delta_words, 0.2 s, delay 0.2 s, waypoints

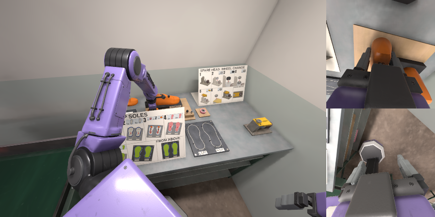R 377 416 -10, 0 100 0, 75 0 -66, 94. L -78 610 552, 0 100 0, -21 0 98, 55. Base. Head 41 45. Camera 647, 0 71 70, 100 0 0

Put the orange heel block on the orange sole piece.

R right 0 L left 2 up 30 cw 1 close 10 B500500500
